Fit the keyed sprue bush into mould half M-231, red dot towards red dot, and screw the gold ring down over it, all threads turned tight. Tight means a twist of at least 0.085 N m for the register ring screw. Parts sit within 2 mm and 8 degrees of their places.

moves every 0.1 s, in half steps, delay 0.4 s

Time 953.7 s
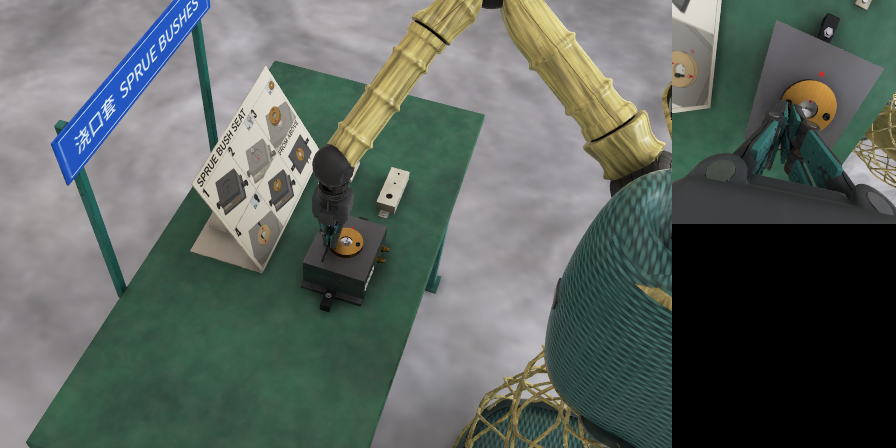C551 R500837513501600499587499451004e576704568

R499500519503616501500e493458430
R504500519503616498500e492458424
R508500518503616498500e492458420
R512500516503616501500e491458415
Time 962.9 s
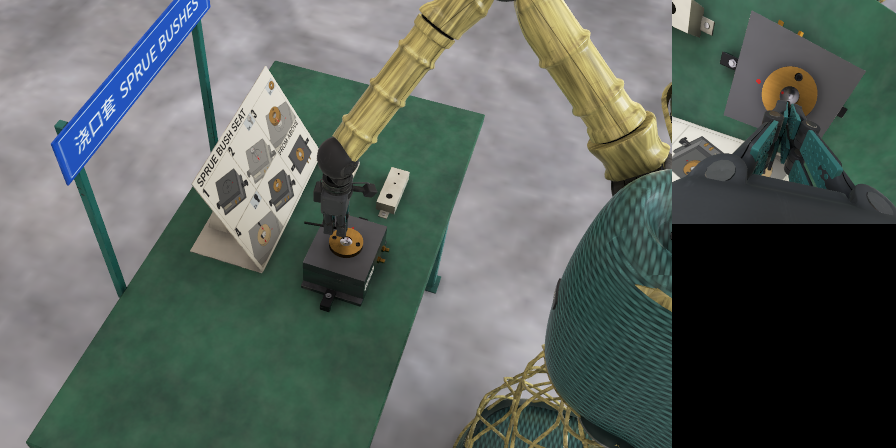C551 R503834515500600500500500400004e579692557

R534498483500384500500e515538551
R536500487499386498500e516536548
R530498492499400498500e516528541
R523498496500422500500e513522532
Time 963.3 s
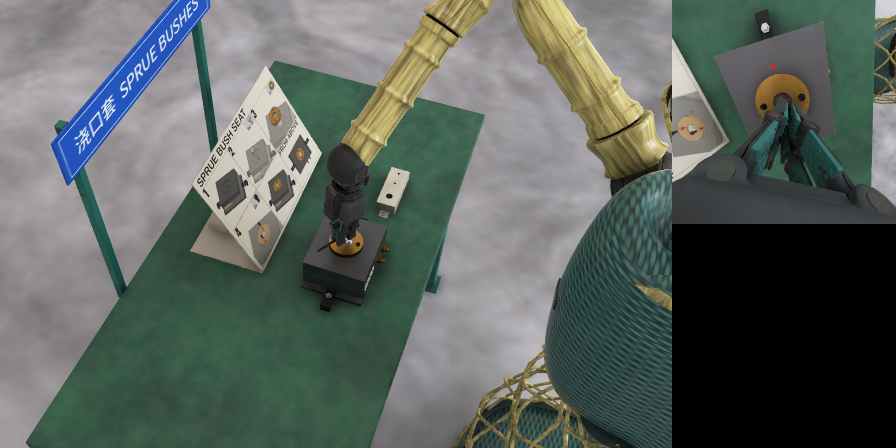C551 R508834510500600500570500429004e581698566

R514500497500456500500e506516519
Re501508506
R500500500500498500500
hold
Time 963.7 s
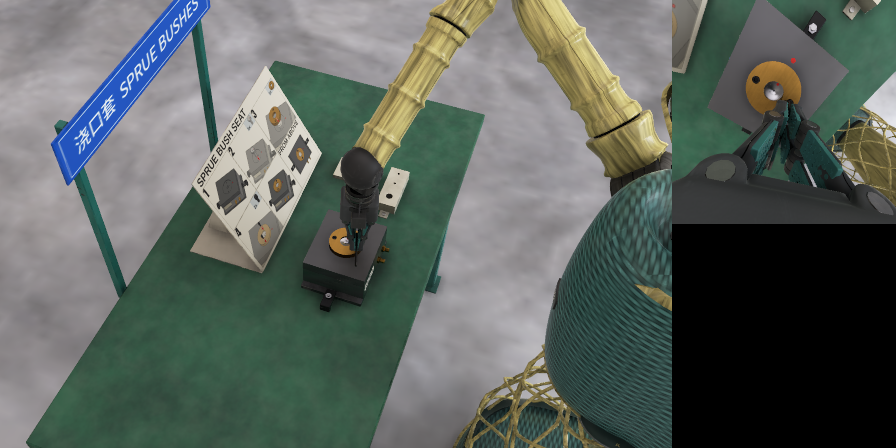C551 R516833508500600500599500511004e585706578

R500498500
hold
hold
hold
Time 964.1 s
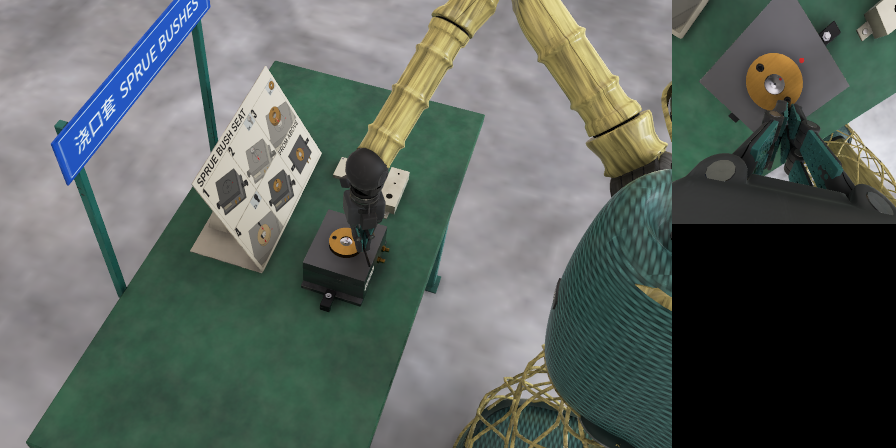C551 R517833507500600500597500523004e586707579

hold
R499504498
R499508498
R499508498502498499500
R499508498
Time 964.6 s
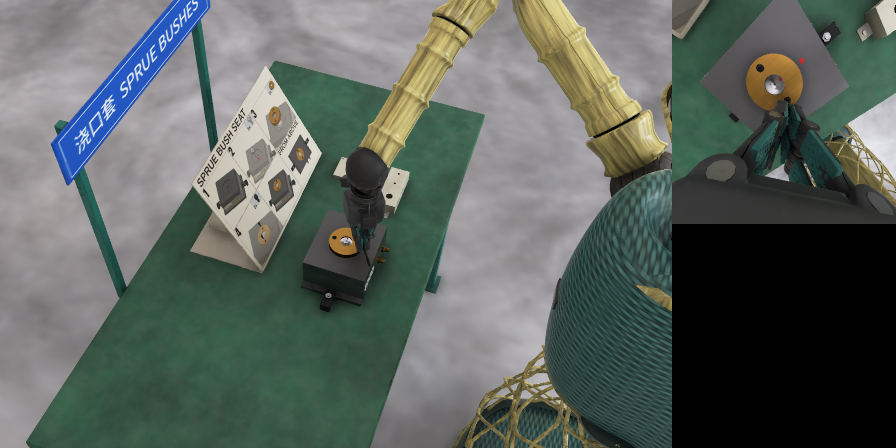C551 R517833508500600500597501523004e586707579

R501506497500500500500
R501506497500504500500
R500504500500508500500
R497502499500510500500
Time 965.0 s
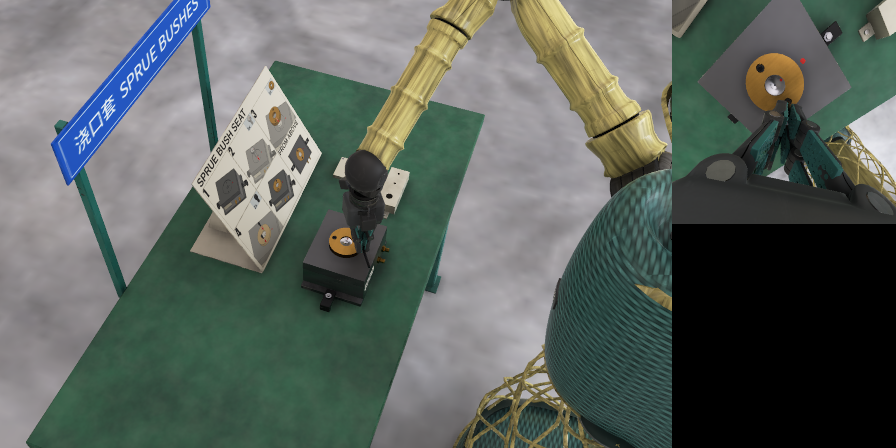C551 R517835507500600500597500524004e585707579

R497502499500514500500
R497502499500518500500
R497500499500522500500e498498497
R496500500501526502500
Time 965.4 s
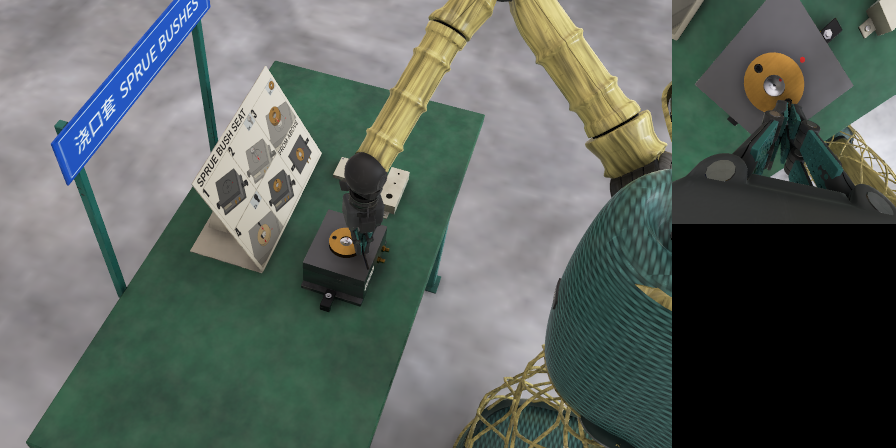C551 R517836507500600500598500520004e584707578

R495500498501530502500
R495500498500532500500
R496502500500530500500
R496502500500524500500
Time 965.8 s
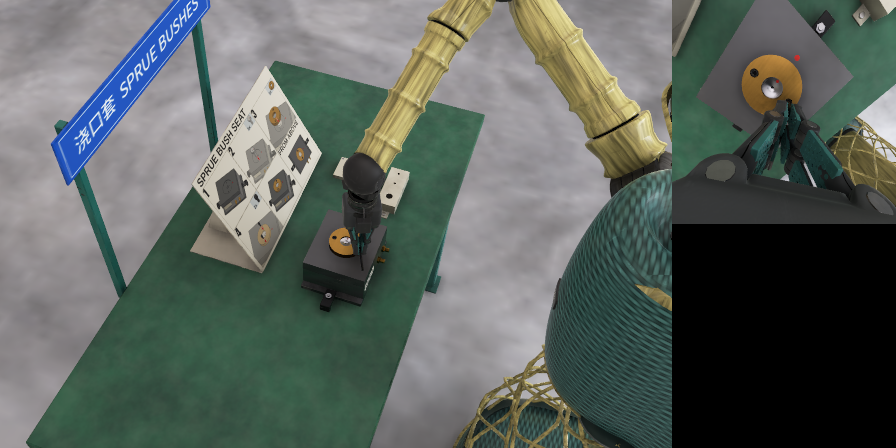C551 R516836507500600500600500503004e583706576

R497500499500514500500
hold
hold
R498500501499524503500e501496497
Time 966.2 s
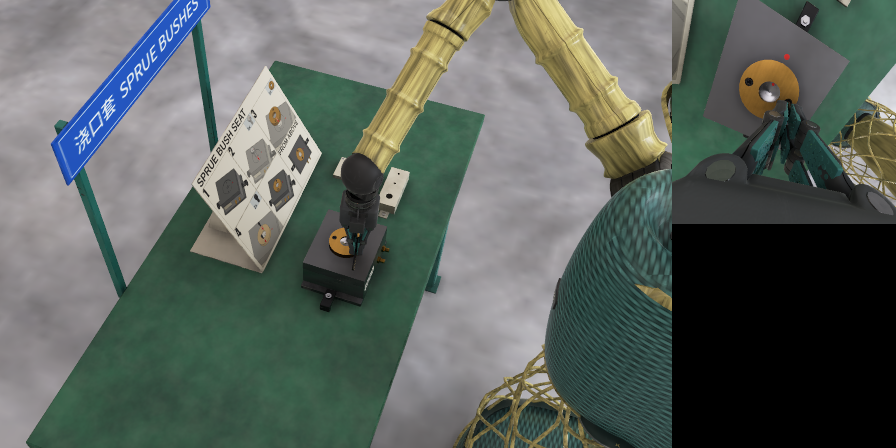C551 R515836507500600500598500481004e582704573

R492500502501554502500
R489500504500582500500e493474467
R487500510500604500500e492466457
R489500513501614502500e493458447
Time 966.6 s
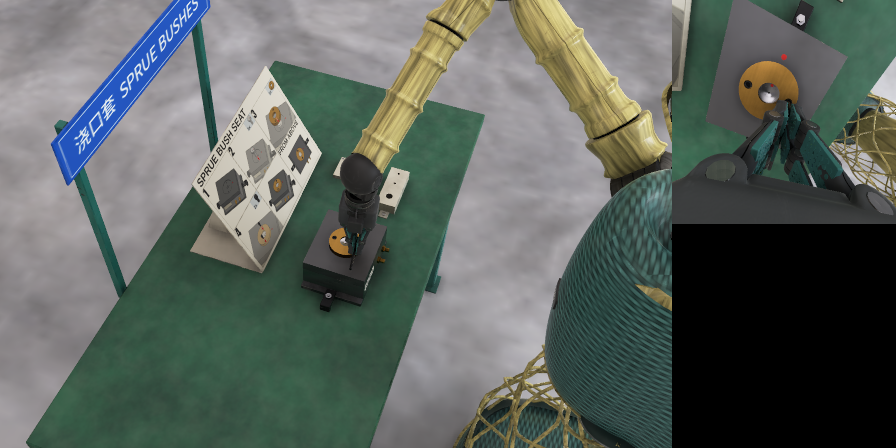C551 R515836507500600500597500477004e582703573

R490500515503616501500e492454438
R494500517503616501500
R498500517503616501500
R504500519501616502500e496454427
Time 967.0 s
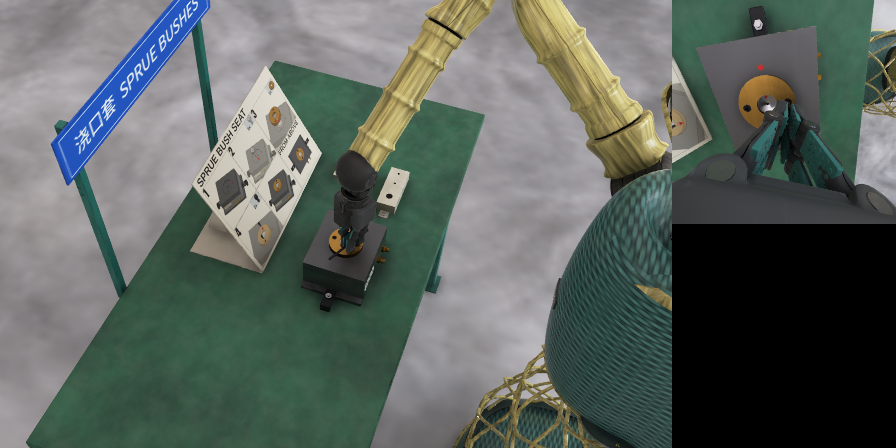C551 R512836509500600499553500415004e581696564

R507500517503616501500e496458427
R511500515502616499500e493460419
R514500513502616499500
R517500509502616499500
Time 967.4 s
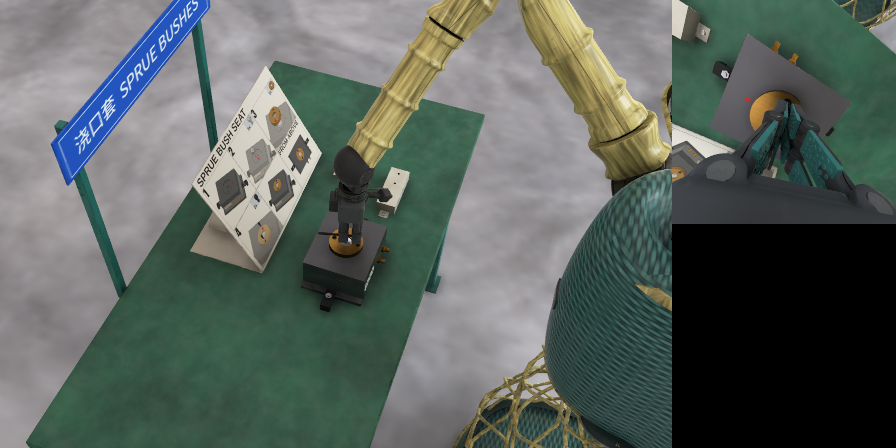C551 R511836513499600500468499405004e580686550

R519500505502616499500e493472410
R519500501502614499500e492478413
R519500496502614499500e492482413
R518500492502616499500
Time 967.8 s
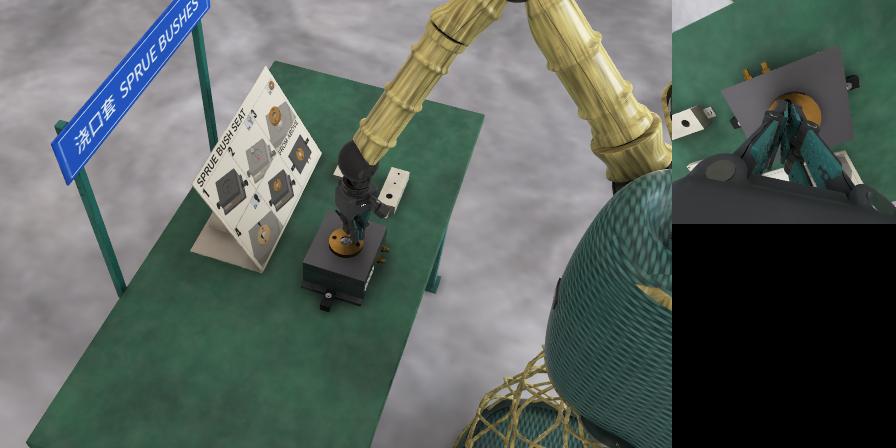C551 R514836516499600499406499465004e579678532

R515500489502612499500
R510500490501590497500
R507500492502564499500
R504496495500534500500
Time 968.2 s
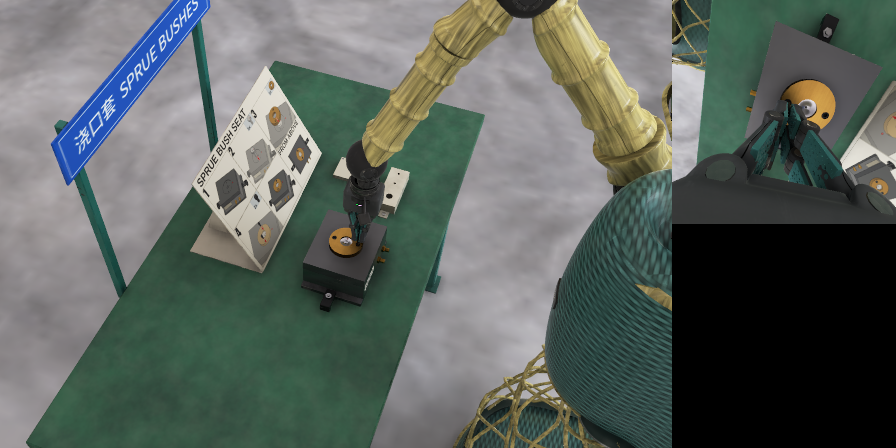C551 R517836516499600500408499540004e578674519

R502492499
R500490500
R500492500500496500500
R499496503500478500500e507498528
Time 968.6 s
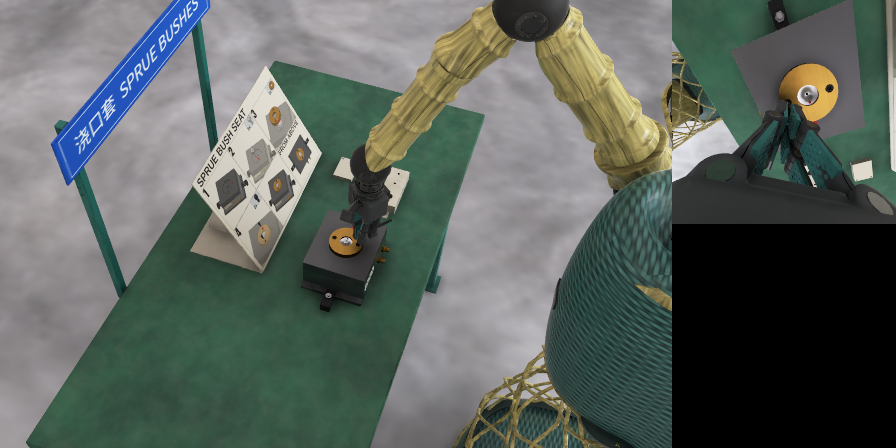C551 R520836514500600501448499586004e576673501

R496498505500452500500
R490500510499422498500
R485500511499400498500
R483500507498390501500e506512588
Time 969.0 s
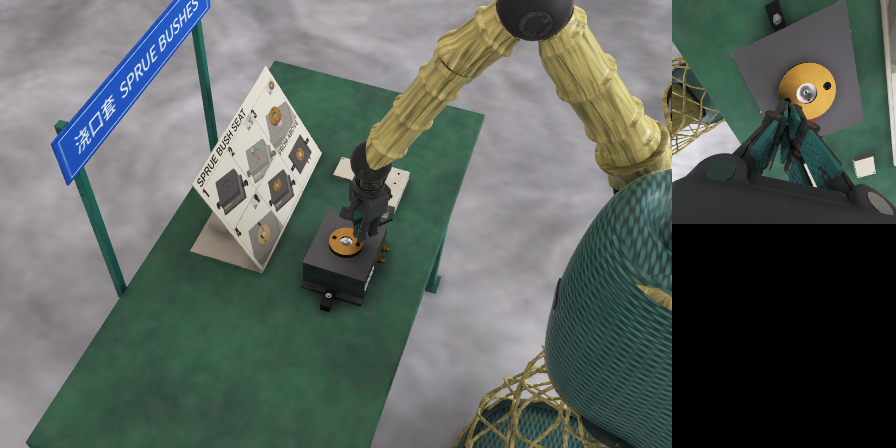C551 R519835514500600501443499582004e578672503

R483500503498388501500e507516590
R482500501500388500500e505522587
R482500496500388500500e504526585
R482498492500388500500e504530585
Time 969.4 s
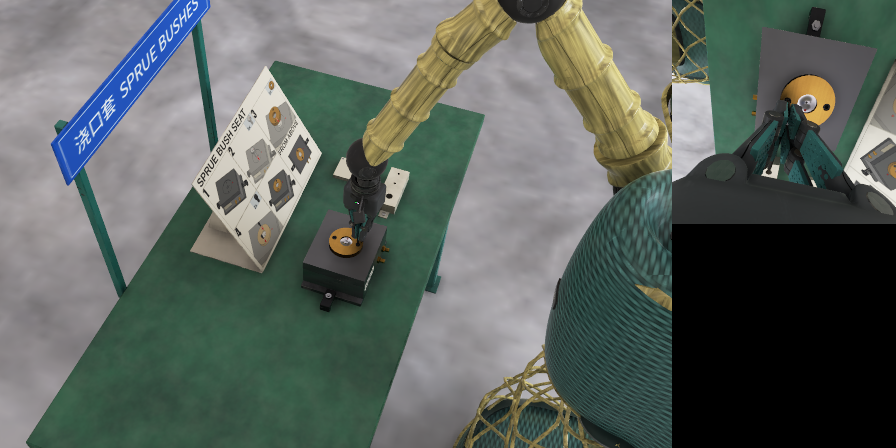C551 R517835516500600500407500536004e579673513

R487500489500390500500e502534581
R489500485500390500500e503538579
R490500483500388500500e504542576
R495500482500388500500e503544571
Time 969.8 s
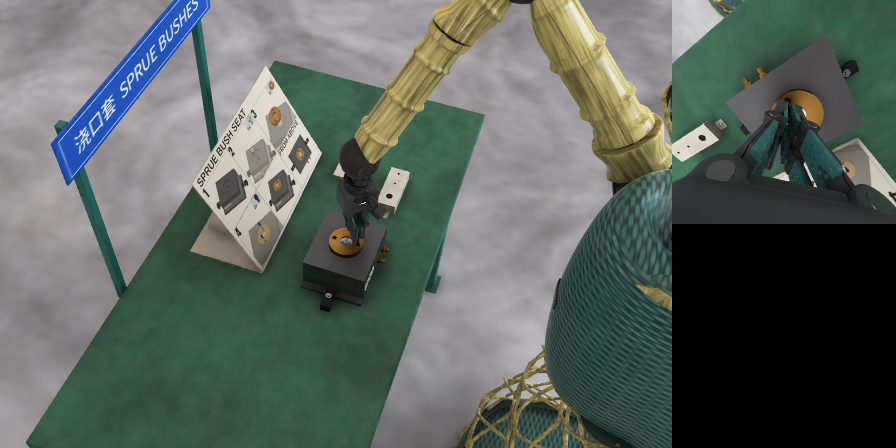C551 R513835516500600500411500453004e580677533

R499500482500388500500e503544567
R503500480500388500500e503544563
R505500481500388500500e504546560
R510500485499390498500e504544555
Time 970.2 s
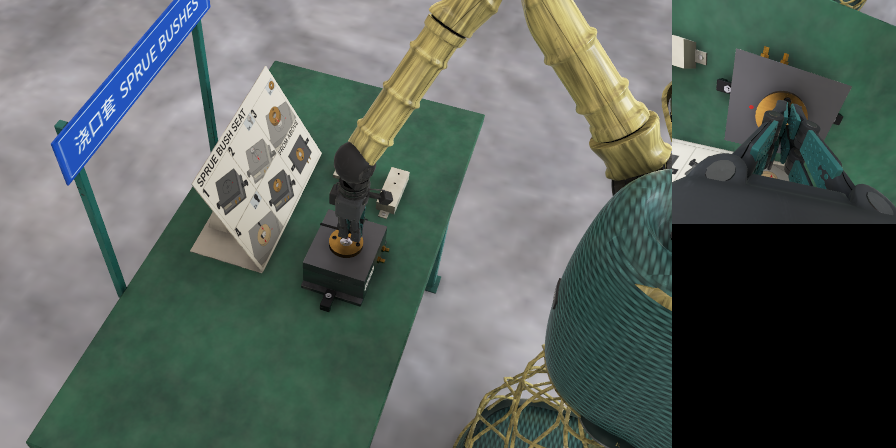C551 R511834512500600500487500401004e581688554

R514500488499388498500e506542552
R516500488500388500500e507542549
R518500492500388500500e510542547
R518500495500390500500e511538544
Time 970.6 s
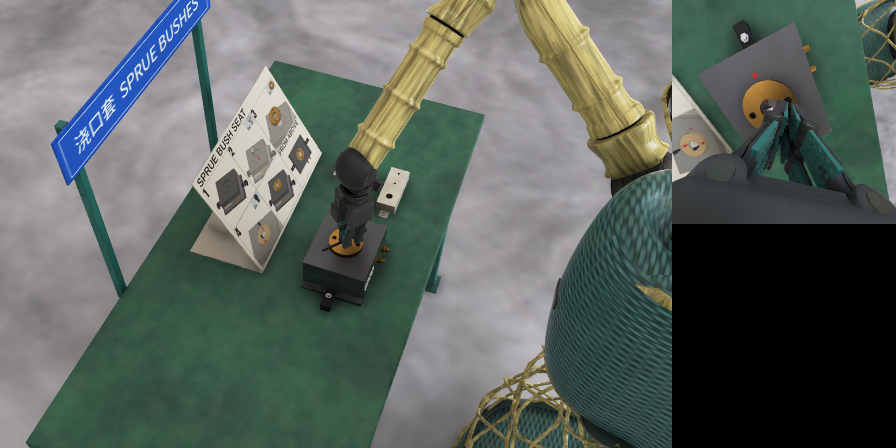C551 R512834509500600500565500424004e582697567

R518502499499392498500e512538542
R516500505500394500500e515536540
R516500507500394500500e515538540
R515500510500394500500e516532537
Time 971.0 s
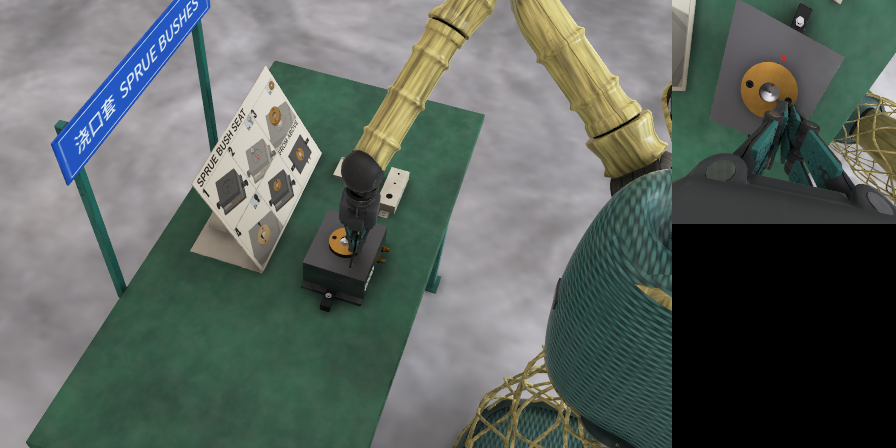C551 R516834507500600500600500499004e584706577

R513500511500396500500e516530532
R509500511500398500500e515532531
R504500516502398499500e514532529
R503500517501398497500e512530525
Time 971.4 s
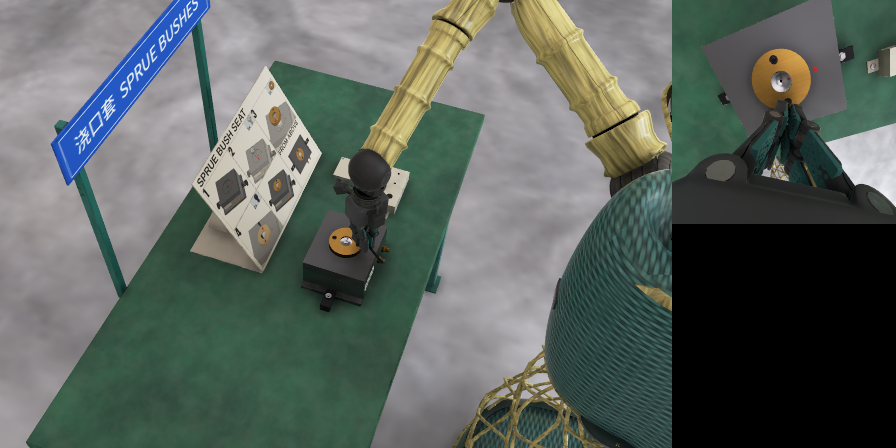C551 R519834508499600500577500564004e586712583

R497500515499402498500e513526523
R496500514500406500500e511524519
R497500511500420500500e506522515
R497500506500442500500e503514510
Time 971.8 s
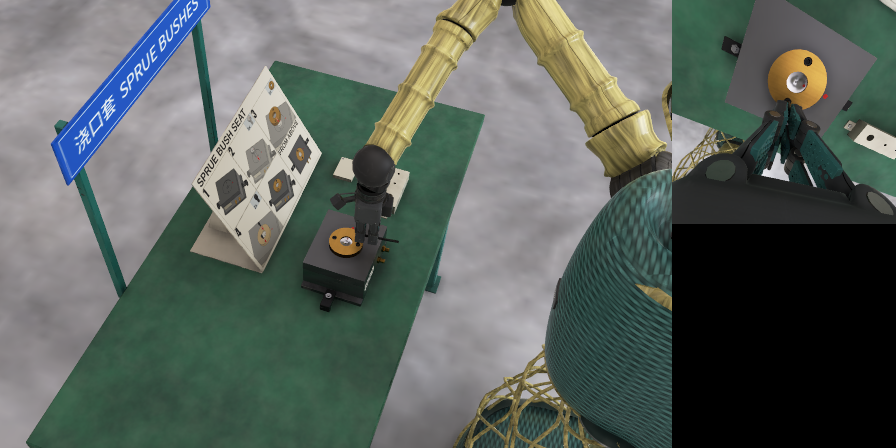C551 R520835512500600500500500600004e590720592

R497502502500470500500
R498504501500490500500
R500504500
R502504499500502500500
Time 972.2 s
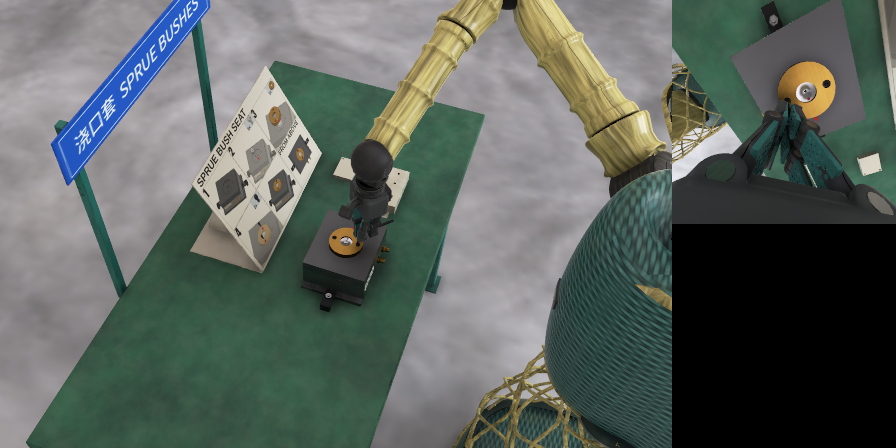C551 R520835515500600500445500583004e592724595

R501506497500508500500
R501506497500510500500
hold
hold
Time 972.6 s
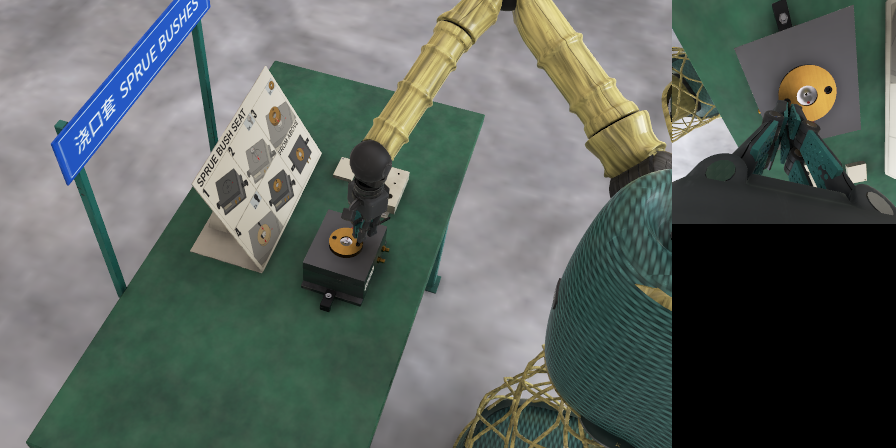C551 R520836515500600500441500581004e592725595

R503500496500526500500
R504500491501554502500e495490491
R504500486503576501500e490486487
R503500485500590500500
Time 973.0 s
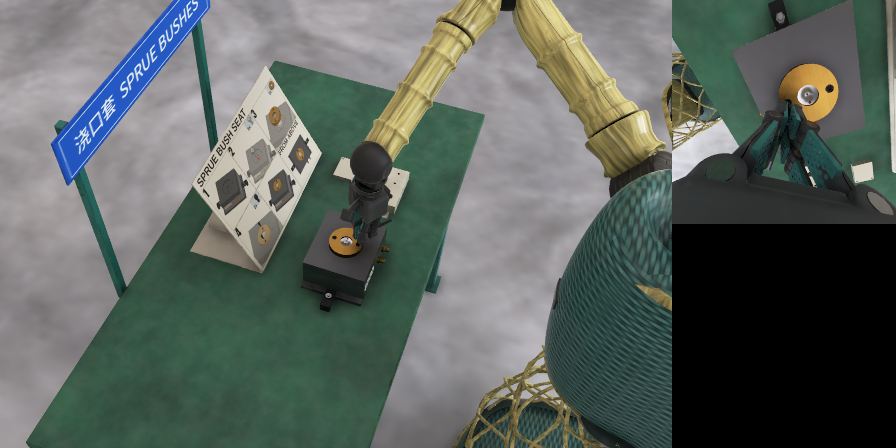C551 R520836515500600500445500583004e592725595

R500500484497598499500
R497500483498600501500e485476474
R493500483500600500500e483476473
R491500484500602500500e483474470
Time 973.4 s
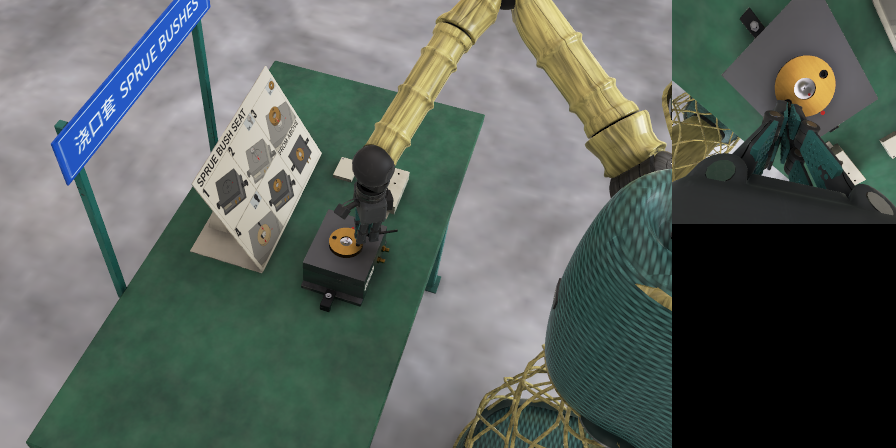C551 R521836512500600501495499600004e590721592

R488500486500602500500e485472469
R487500489499602503500e487470468
R484500493499604503500e486470467
R482500496500606500500e485468465
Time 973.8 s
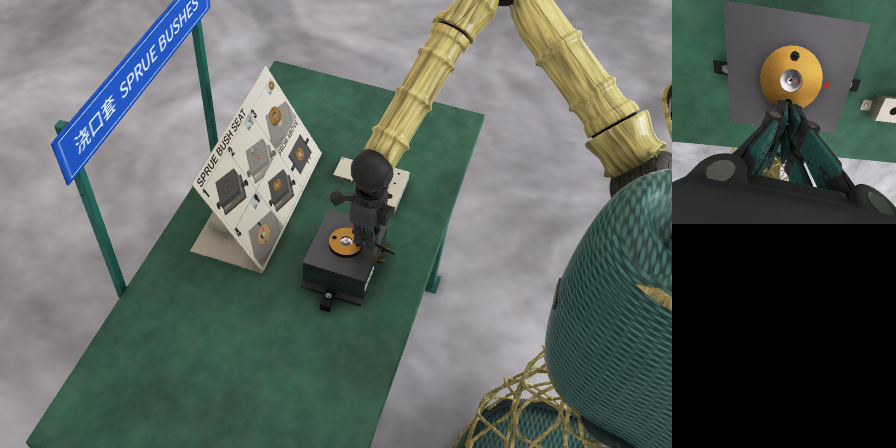C551 R520836509500600500558500581004e587717588

R481500499500608500500e486466459
R483500503501610502500e488464458
R485500506502610503500e492462457
R485500511501612502500e492460454
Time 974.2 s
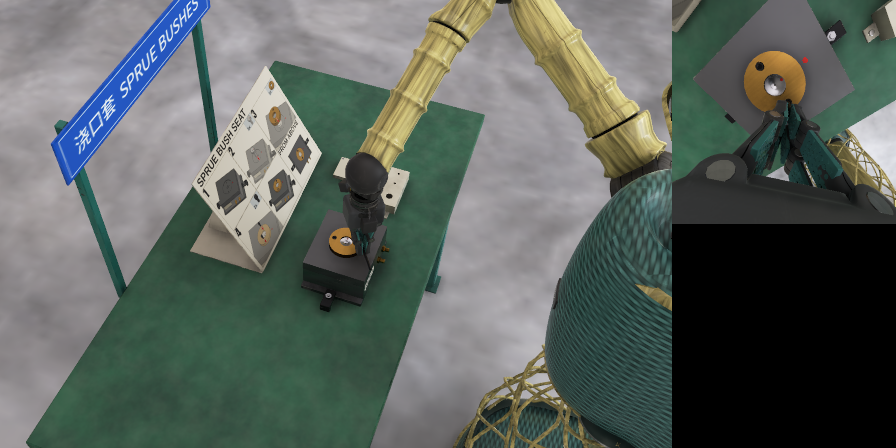C551 R516836507500600500600500507004e583709579

R486500512500614500500e492460449
R490500515503614501500e492456445
R494500517503616501500e493454439
R498500517503616501500e494452437
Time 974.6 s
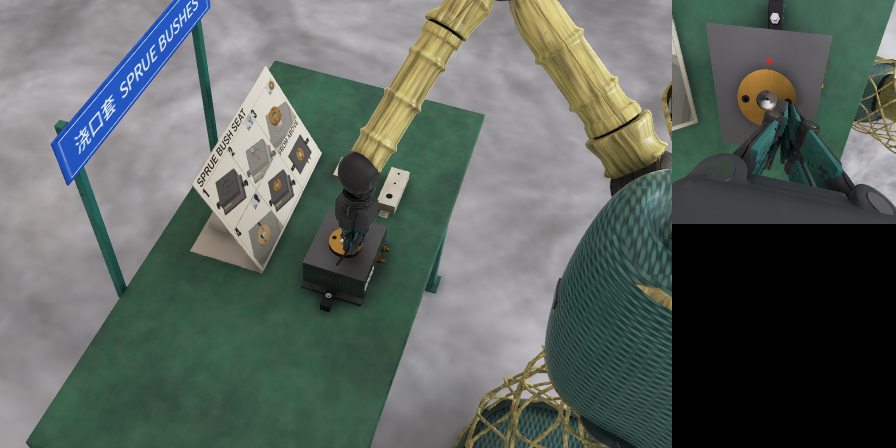C551 R513836508500600499579500438004e581703572

R501500518503614501500
R505500518503614501500
R511500515503616501500e497456421
R514500513503616501500e496460420
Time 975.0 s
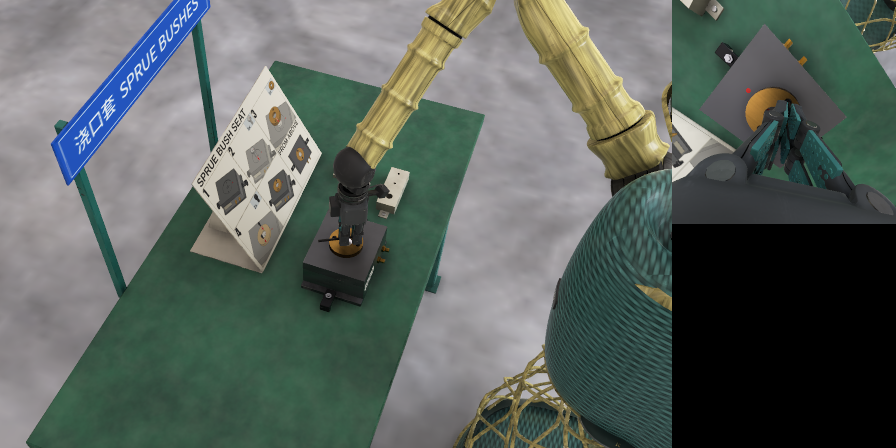C551 R511836512500600499492499400004e580692559

R518502511500616500500e493462414
R518502508500614500500e492466408
R520500503502614499500e490470405
R520500498503614498500e489476403
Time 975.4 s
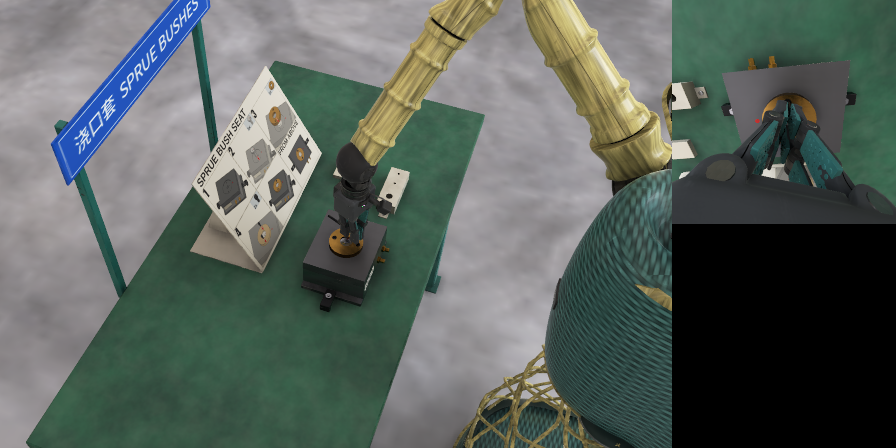C551 R513836516499600500418499442004e580682542

R518500495501614497500e489482403
R517500490502616499500e491488406
R515500487502614499500e490492409
R511500487502598499500
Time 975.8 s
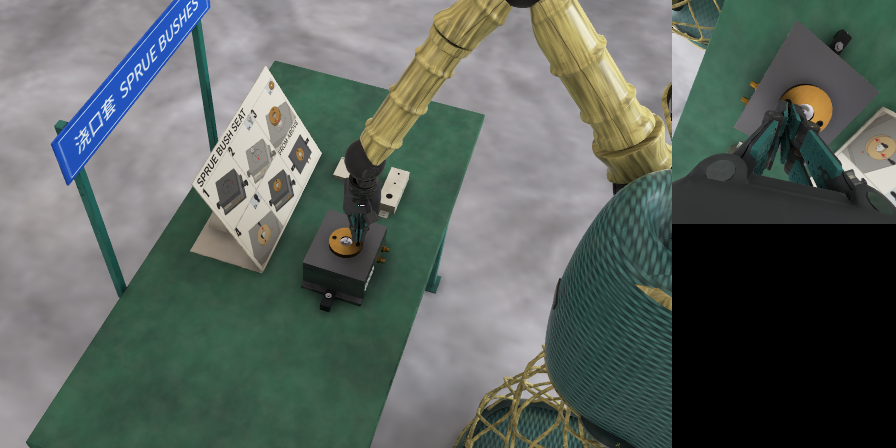C551 R517837516499600500403499525004e578675524

R506500490499574498500
R503498494499542498500
R501494497500516500500
R500490500
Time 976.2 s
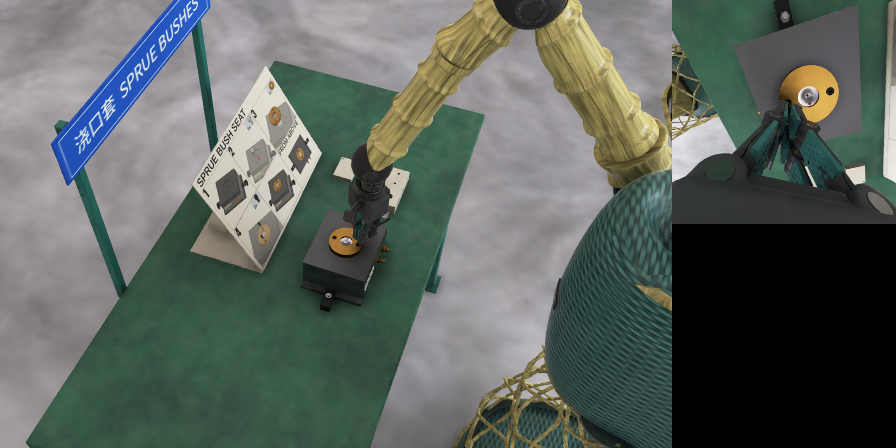C551 R520837514499600500447499585004e577673509

R500488500
R499494503500482500500
R498498505500458500500
R494500510499430498500e506502559
